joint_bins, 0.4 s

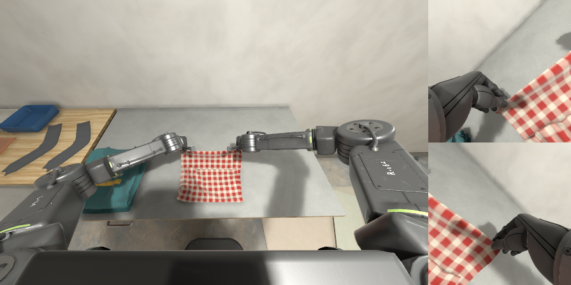R joints 79 33 -116 94 32 -53 92, 554 -127 927, -1 -1 -100, 100 0 -1, 0, tips 13 35 106, 18 44 106, 6 44 107, -10 38 102, -24 40 92. L joints 49 39 -75 96 24 -63 67, 551 150 928, -1 -1 -100, -100 -1 1, 0, tips 12 -35 106, 18 -44 106, 4 -42 106, -11 -38 102, -23 -40 92. Torso joints 866. Base. Head 0 52. Camera 130 0 1529, 61 0 -79, 0 -100 0

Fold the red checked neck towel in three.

155 137 134 148 151 116 114 0 128 128 128 128 128 128 128 128 128 128 128 128 128 128 128 147 135 138 148 147 105 121 0 128 128 128 128 128 128 128 128 128 128 128 128 128 128 128 128 128 128 128 128 128
